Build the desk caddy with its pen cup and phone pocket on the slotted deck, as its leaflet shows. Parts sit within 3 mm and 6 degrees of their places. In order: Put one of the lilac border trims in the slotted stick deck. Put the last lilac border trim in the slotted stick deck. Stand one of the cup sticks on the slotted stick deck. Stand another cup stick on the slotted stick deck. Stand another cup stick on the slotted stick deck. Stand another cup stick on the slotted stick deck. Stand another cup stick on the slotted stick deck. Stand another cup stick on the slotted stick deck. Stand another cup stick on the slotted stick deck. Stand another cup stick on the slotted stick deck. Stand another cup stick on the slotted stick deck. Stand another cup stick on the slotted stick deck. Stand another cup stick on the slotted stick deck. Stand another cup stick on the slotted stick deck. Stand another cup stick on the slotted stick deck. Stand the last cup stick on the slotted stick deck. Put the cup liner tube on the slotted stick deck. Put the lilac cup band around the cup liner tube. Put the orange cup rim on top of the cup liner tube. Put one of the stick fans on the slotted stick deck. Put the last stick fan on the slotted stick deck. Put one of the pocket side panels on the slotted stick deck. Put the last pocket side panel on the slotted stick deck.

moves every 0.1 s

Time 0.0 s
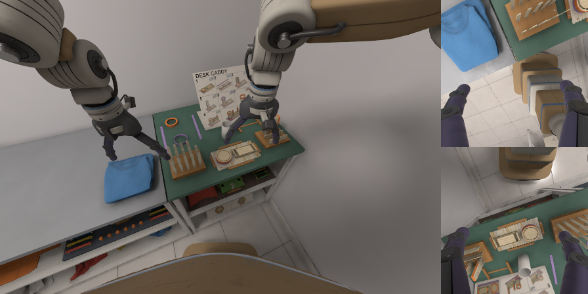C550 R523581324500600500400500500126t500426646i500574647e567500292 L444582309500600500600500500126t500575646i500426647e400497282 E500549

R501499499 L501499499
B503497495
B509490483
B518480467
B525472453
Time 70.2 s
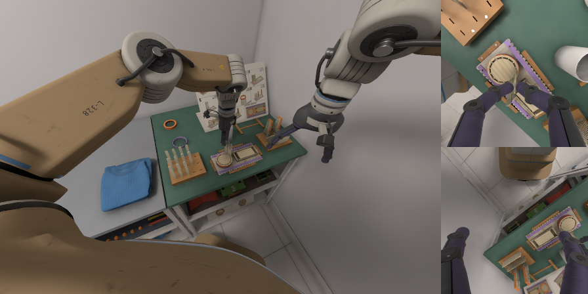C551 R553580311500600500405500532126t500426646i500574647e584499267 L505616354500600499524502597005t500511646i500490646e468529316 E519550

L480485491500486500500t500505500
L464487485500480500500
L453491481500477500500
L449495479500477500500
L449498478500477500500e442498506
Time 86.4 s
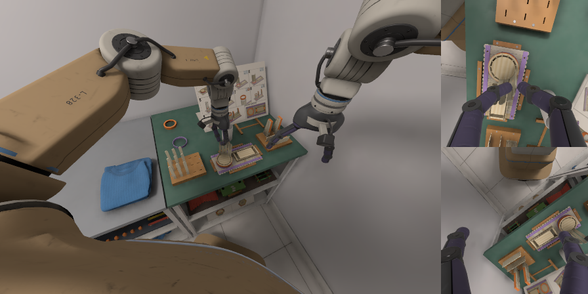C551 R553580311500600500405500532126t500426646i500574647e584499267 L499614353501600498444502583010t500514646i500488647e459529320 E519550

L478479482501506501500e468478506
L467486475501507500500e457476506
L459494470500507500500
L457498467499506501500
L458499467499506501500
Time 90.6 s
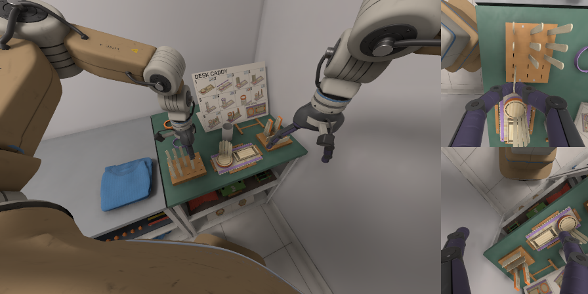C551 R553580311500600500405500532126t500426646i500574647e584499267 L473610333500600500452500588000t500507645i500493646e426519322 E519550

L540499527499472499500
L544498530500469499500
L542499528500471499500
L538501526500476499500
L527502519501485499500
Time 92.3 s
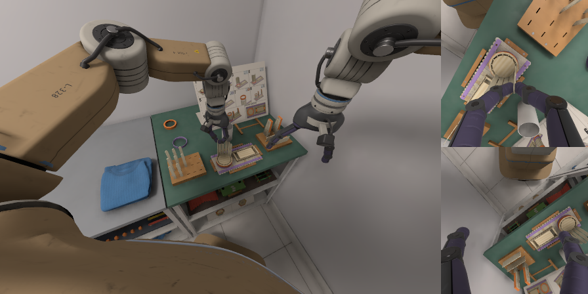C551 R553580311500600500405500532126t500426646i500574647e584499267 L498612351503600499412503548000t500507645i500493646e453526322 E519550

hold
L499500497
hold
L500502498
L500503498
L500506498
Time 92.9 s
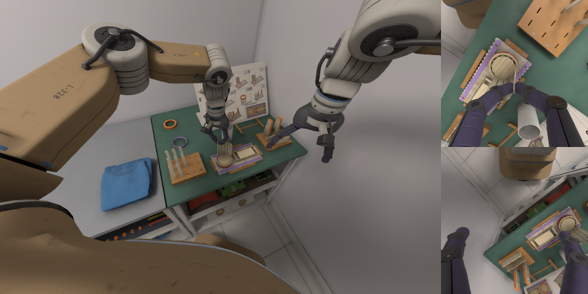C551 R553580311500600500405500532126t500426646i500574647e584499267 L498614351503600499412503548000t500507645i500493646e453527322 E519550

L499508498
L499510498
L499509498
L500505499
hold
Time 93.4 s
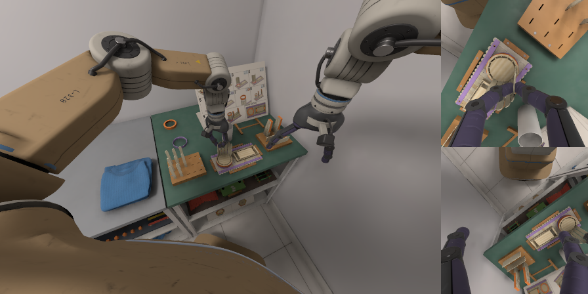C551 R553580311500600500405500532126t500426646i500574647e584499267 L498619351503600499412503548000t500507645i500493646e454530322 E519550

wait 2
L499499498t500495498i500508497
L499498498t500501500i500501500
Lt500502500i500498500
L500497498500501500500t500504500i500496500
L500492498500503500500t500506500i500493500
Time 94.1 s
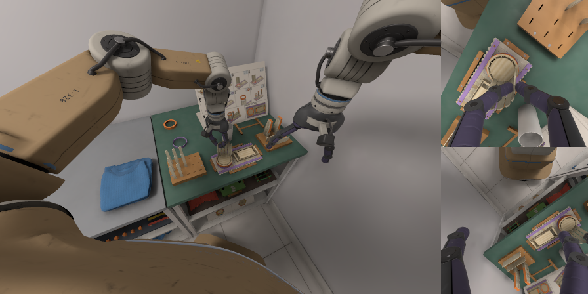C551 R553580311500600500405500532126t500426646i500574647e584499267 L498618351503600499413503549003t500510646i500491647e454530322 E519550

L498486498500506501500t500506500i500493500
L488481494500511501500i500495500
L478479490500517501500i500498500e476480502
L466485486500520500500e465482503
L457493483500521501500e457486502
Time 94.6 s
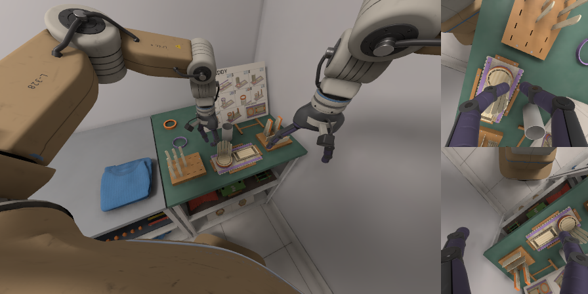C551 R553580311500600500405500532126t500426646i500574647e584499267 L487610347501600499429502571013t500515646i500485647e443522323 E519550

L454499481500520501500
L454499481500521501500
L455501482500521501500
L459504483500520501500
L471511487500513501500
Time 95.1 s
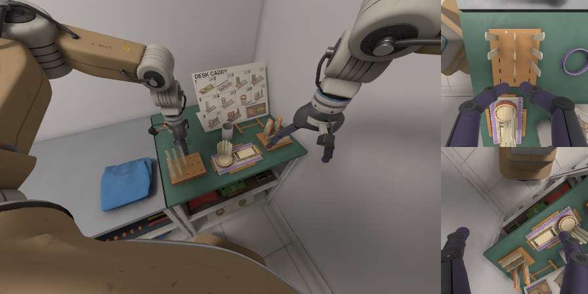C551 R553580311500600500405500532126t500426646i500574647e584499267 L464612338500600500460500592013t500515646i500485647e419519321 E519550

L487518494
L497516498
L500510498500500500500
L500504498
hold
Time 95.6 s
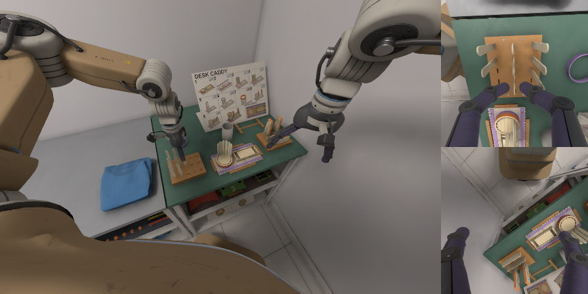C551 R553580311500600500405500532126t500426646i500574647e584499267 L461618337500600500462500592013t500515646i500485647e417523322 E519550

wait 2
L501498499
hold
L501498499
L502498499
L502498499
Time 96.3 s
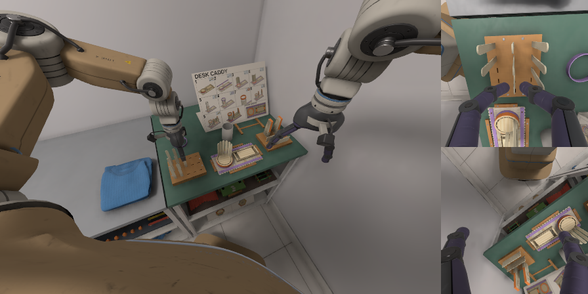C551 R553580311500600500405500532126t500426646i500574647e584499267 L462618337500600500461500592013t500515646i500485647e417523322 E519550

hold
hold
Lt500496501i500505500
hold
Lt500496500i500505500
Lt500494500i500505500
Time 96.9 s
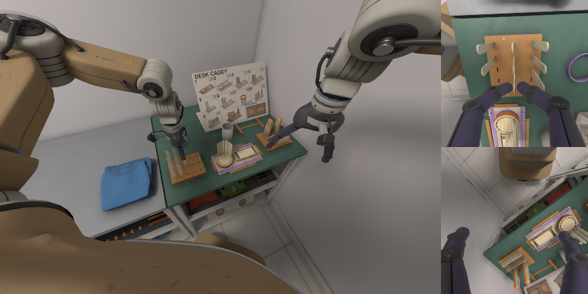C551 R553580311500600500405500532126t500426646i500574647e584499267 L462618337500600500461500592005t500511646i500490647e417523322 E519550

Lt500494500i500505500
Lt500495500i500505500
L501497499t500498499i500504498
L500493499t500495497i500510495
L501487499t500491495i500516492
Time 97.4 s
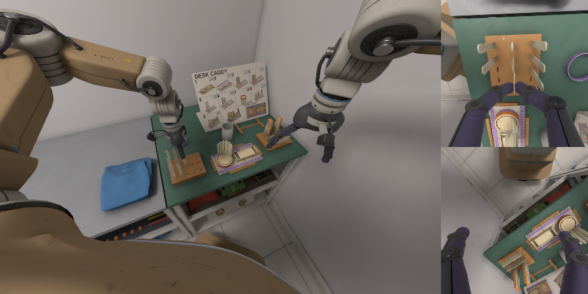C551 R553580311500600500405500532126t500426646i500574647e584499267 L462617337500600500461500592000t500508646i500493646e417522322 E519550

L503482499t500490494i500515492
L505480500t500489495i500516493
L508486501
L509493502i500515493
L506498501
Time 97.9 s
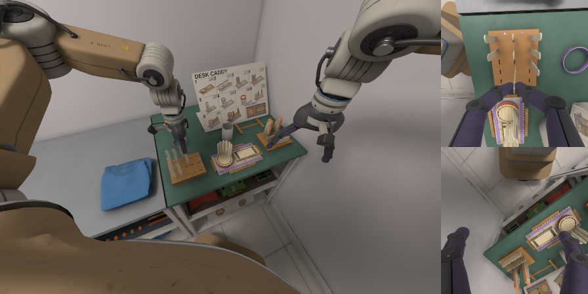C551 R553580311500600500405500532126t500426646i500574647e584499267 L465610338500600500461500592000t500507646i500494646e419519321 E519550

hold
hold
hold
hold
L506498500500495500500
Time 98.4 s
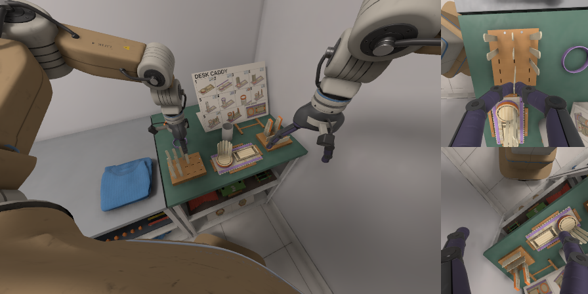C551 R553580311500600500405500532126t500426646i500574647e584499267 L465611339500600500461500592000t500507646i500494646e419519321 E519550

L512498502500488500500
L521498504500478500500e522501504
L529498506499469500500e529503505
L534499508499463499500e533507505
L535499508500461499500
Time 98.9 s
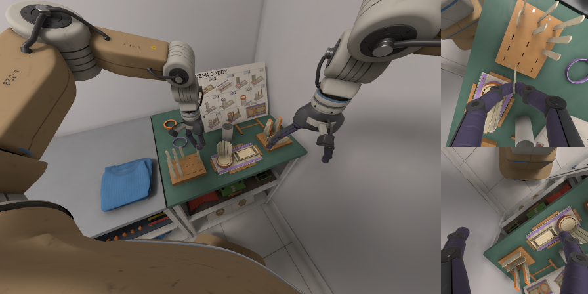C551 R553580311500600500405500532126t500426646i500574647e584499267 L479611342501600499421502561000t500507646i500494646e431520323 E519550

L535499508500461499500e537503500
L536499508501461499500e538503498
L534499508501467499500
L530501506500476499500
L518503504500487499500
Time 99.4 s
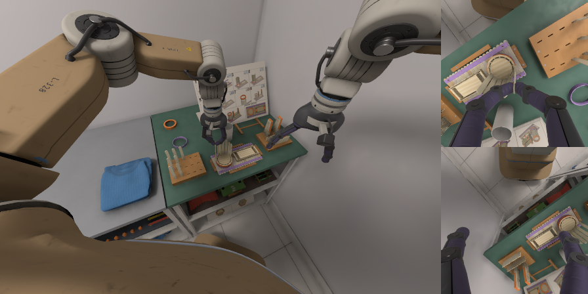C551 R553580311500600500405500532126t500426646i500574647e584499267 L496611347502600499400502508000t500507646i500494646e449523322 E519550

L508503501
L502501499501499500500
L500500499501500500500
L499499499
hold
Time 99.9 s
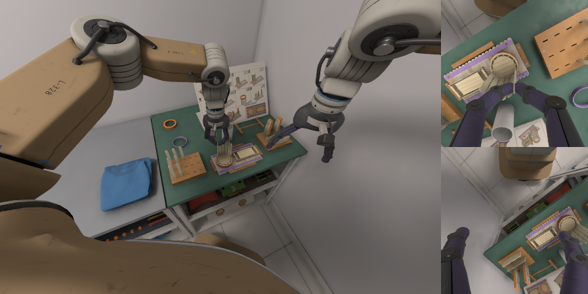C551 R553580311500600500405500532126t500426646i500574647e584499267 L497612347502600500400502506000t500507646i500494646e451525322 E519550

hold
L499499499
hold
hold
L499499498
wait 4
L499499498
hold
L499499498
hold
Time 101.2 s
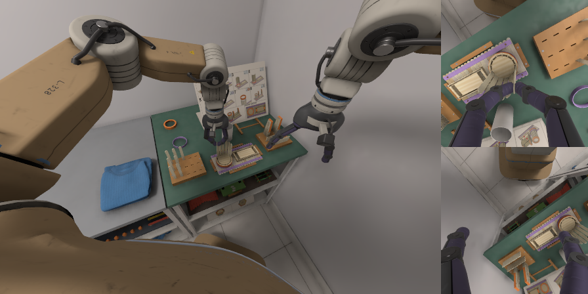C551 R553580311500600500405500532126t500426646i500574647e584499267 L496613348502600500400502506000t500507646i500494646e450525322 E519550

hold
L500498499
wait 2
L500500498
L500501498
L500503498
L500506499
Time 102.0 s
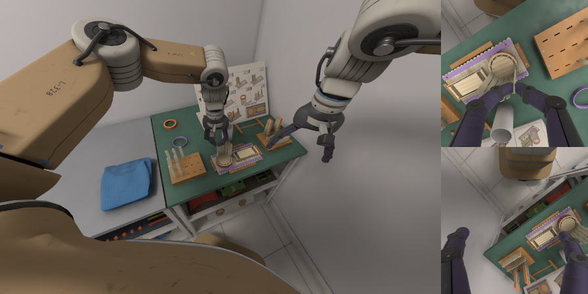C551 R553580311500600500405500532126t500426646i500574647e584499267 L497614348502600500400502506000t500507646i500494646e450525322 E519550

L500508499
L500510498
L500509498
L499505498
L499501499
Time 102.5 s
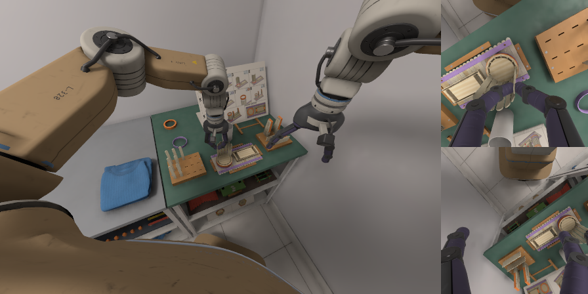C551 R553580311500600500405500532126t500426646i500574647e584499267 L497618347502600500400502506000t500507646i500494646e451528323 E519550

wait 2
Lt500493496i500512494
L500498498t500497499i500504498
Lt500501500i500499500
L500496499500501500500t500503500i500497500
L499490499500505500500t500505500i500495500
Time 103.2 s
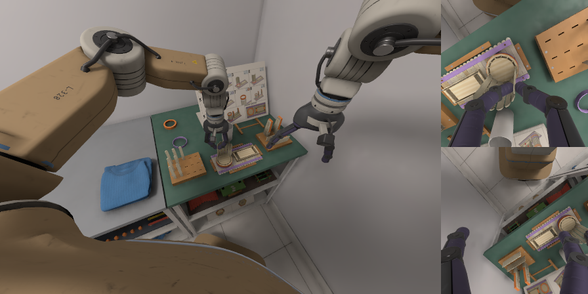C551 R553580311500600500405500532126t500426646i500574647e584499267 L497618348502600500400502506000t500509646i500492647e451528323 E519550

L498482498500511500500t500508500i500493500
L491474498500521501500t500505500
L480471498500530501500i500497500
L464480497500534501500i500499500e470479500
L451492496500535501500e459483500
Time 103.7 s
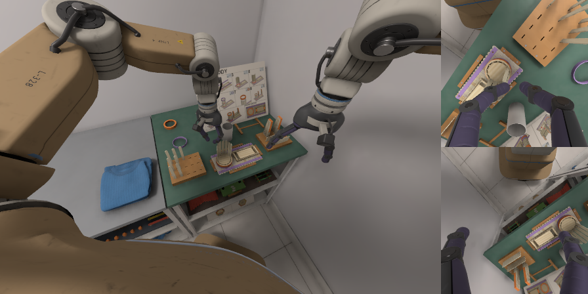C551 R553580311500600500405500532126t500426646i500574647e584499267 L488607347501600499412501547013t500515646i500486647e443518322 E519550

L445498497500536501500e455487498
L445500497500535501500
L449503496500533501500
L456508496500530501500e464507496
L473517498500519501500
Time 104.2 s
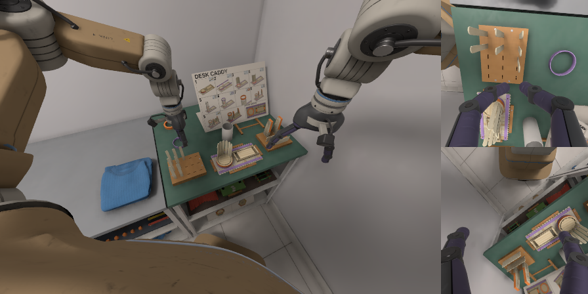C551 R553580311500600500405500532126t500426646i500574647e584499267 L461609346500600500456500590013t500515646i500486647e419515320 E519550

L489524499
L499520499
L501513498
L500505498e499508502
hold
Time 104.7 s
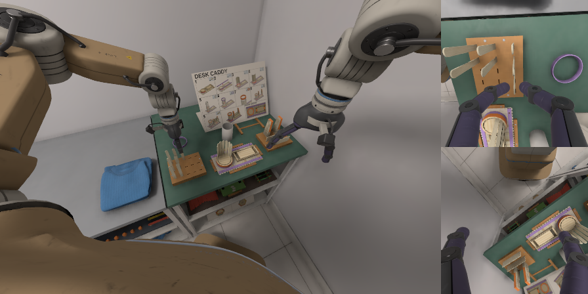C551 R553580311500600500405500532126t500426646i500574647e584499267 L458618346500600500462500592013t500515646i500486647e417522321 E519550

hold
hold
hold
hold
L502498499
hold
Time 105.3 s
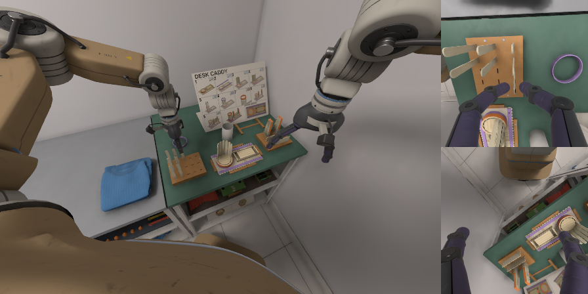C551 R553580311500600500405500532126t500426646i500574647e584499267 L458618346500600500462500592013t500515646i500486647e417522322 E519550

L502498499
hold
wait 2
Lt500495500i500505500
hold
Li500505500
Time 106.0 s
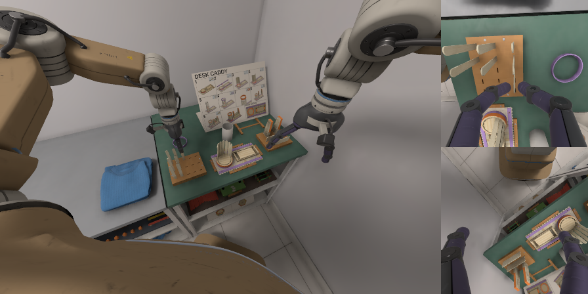C551 R553580311500600500405500532126t500426646i500574647e584499267 L458618346500600500462500592007t500512646i500488647e418522322 E519550

Lt500495500i500505500
Lt500495500i500505500
Li500505500
L500495498t500499499i500504498
L500490498t500495497i500510495
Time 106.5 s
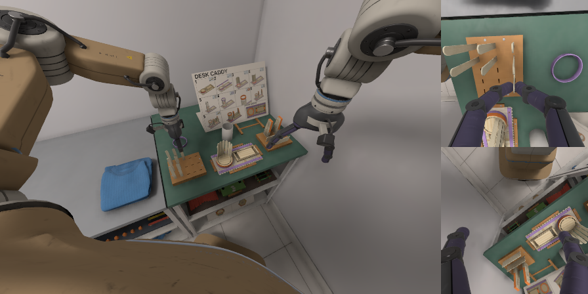C551 R553580311500600500405500532126t500426646i500574647e584499267 L458618346500600500462500592000t500508647i500492648e417522321 E519550

L502485499t500491494i500516491
L504480500t500490495
L507482501t500490495
L509490502
L508496501
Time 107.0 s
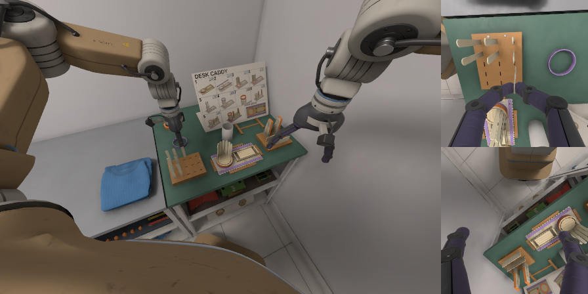C551 R553580311500600500405500532126t500426646i500574647e584499267 L460611347500600500462500592000t500507645i500494646e419518321 E519550

hold
hold
hold
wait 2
L500499499
hold
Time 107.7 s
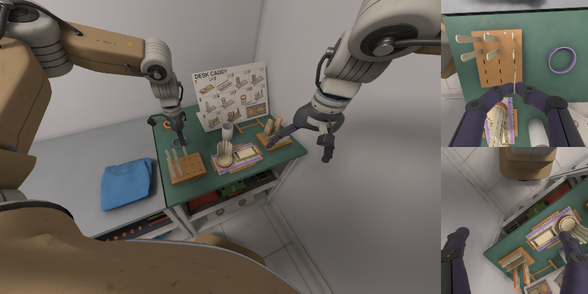C551 R553580311500600500405500532126t500426646i500574647e584499267 L461611348500600500462500592000t500507645i500494646e420518321 E519550

hold
L500498498
hold
L502498499
L507498501500496500500
L515499504500491500500
L527499508500483499500
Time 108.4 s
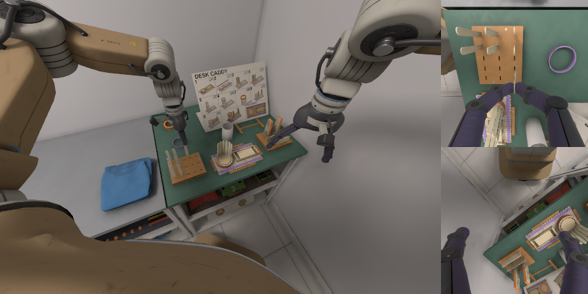C551 R553580311500600500405500532126t500426646i500574647e584499267 L464611349500600500456500590000t500507645i500494646e423518322 E519550

L539498508500475499500
L546498498500470500500
L548498486500468500500
L547498478500468499500e534504499
L546499476500468499500e535500496
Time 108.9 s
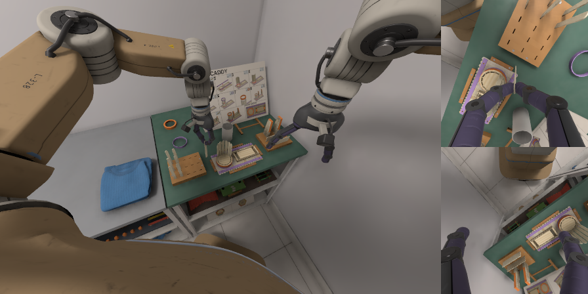C551 R553580311500600500405500532126t500426646i500574647e584499267 L487611346501600499416501555000t500507645i500494646e441522323 E519550

L547499484500468499500e543503493
L549499495500468499500e550507489
L543500505500475499500e548508486
L534501510501482499500e543511485
L519502508501491499500e528510489
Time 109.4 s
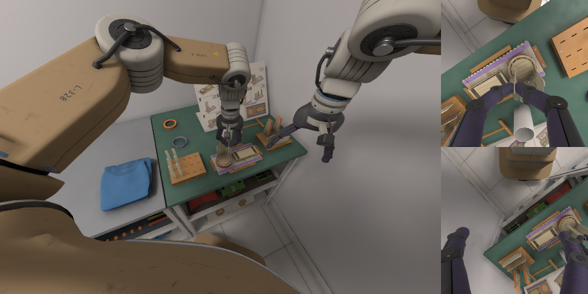C551 R553580311500600500405500532126t500426646i500574647e583499267 L510611345502600499400502508000t500507645i500494646e465525317 E519550

L507503503
hold
L499500500
hold
hold
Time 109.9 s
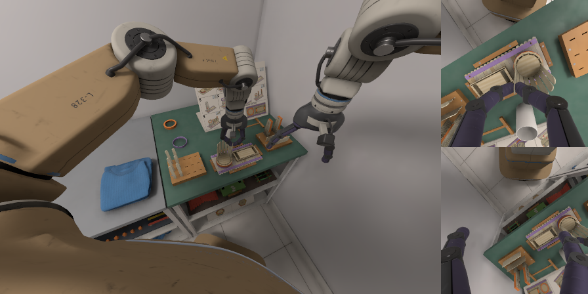C551 R553580311500600500405500532126t500426646i500574647e584499267 L513612347502600500400502506000t500507645i500494646e468526316 E519550

hold
hold
L497499498
hold
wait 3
L499500498
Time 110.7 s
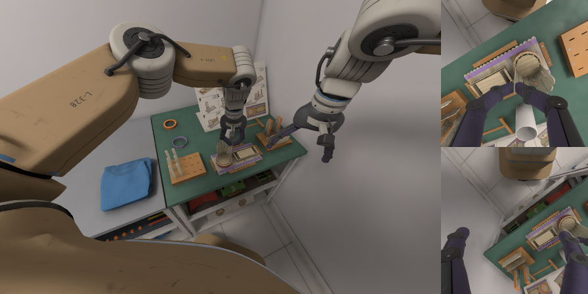C551 R553580311500600500405500532126t500426646i500574647e584499267 L512612347503600500400503506000t500507645i500494646e467526316 E519550

L499502498
L499504498
L499506498
L499508498
L499509498
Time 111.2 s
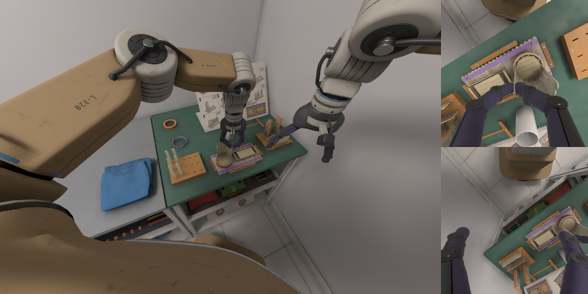C551 R553580311500600500405500532126t500426646i500574647e584499267 L512616346502600500400502506000t500507645i500494646e467528316 E519550

L499509498
L499505498
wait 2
Lt500492497i500511495
L499498499t500497499i500504499
L499497499t500501500i500499500
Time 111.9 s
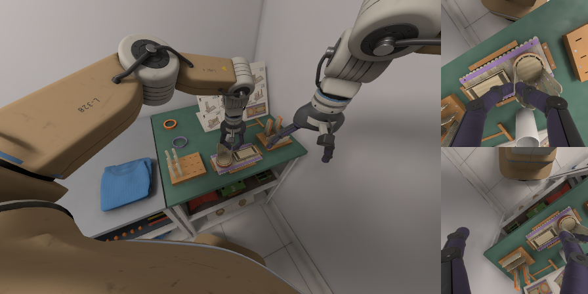C551 R553580311500600500405500532126t500426646i500574647e584499267 L512618346503600500400503506000t500508646i500493646e468530317 E519550

L499496498t500503500i500497500
L499491498500503500500t500505499i500495499
L497484498500507500500t500507500i500493500
L491475495500515500500t500505500
L483470491500521501500
